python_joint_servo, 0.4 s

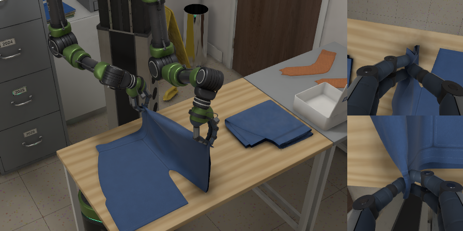R joints -64 -5 100 54 -82 99, 141 180 928, -19 19 -96, 76 -59 -27, 1, tips 0 -6 146, 12 12 147, -12 12 147. L joints 50 3 114 30 -101 102, 380 532 1031, -2 26 -97, 82 -54 -17, 0, tips 0 11 144, 12 -2 146, -12 -2 146. Torso joints 767. Base. Camera 1635 847 2158, -74 -26 -62, -33 94 -1
right.servo_j([-1.112, -0.083, 1.741, 0.942, -1.424, 1.735])
right.gripper.move(0.001)
right.move_thumb(0.000, -0.006, 0.146)
right.move_index(0.012, 0.012, 0.147)
right.move_middle(-0.012, 0.012, 0.147)
left.servo_j([0.869, 0.054, 1.990, 0.520, -1.765, 1.775])
left.gripper.move(0.000)
left.move_thumb(0.000, 0.011, 0.144)
left.move_index(0.012, -0.002, 0.146)
left.move_middle(-0.012, -0.002, 0.146)
torso.move(0.767)
base.move(0.000, 0.000, 0.000)

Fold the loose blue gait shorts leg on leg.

right.servo_j([-0.973, -0.104, 1.760, 1.012, -1.521, 1.654])
right.gripper.move(0.000)
right.move_thumb(0.000, 0.021, 0.130)
right.move_index(0.012, -0.009, 0.137)
right.move_middle(-0.012, -0.009, 0.137)
left.servo_j([0.662, 0.074, 1.997, 0.413, -1.687, 1.922])
left.gripper.move(0.001)
left.move_thumb(0.000, -0.010, 0.133)
left.move_index(0.012, 0.015, 0.136)
left.move_middle(-0.012, 0.015, 0.136)
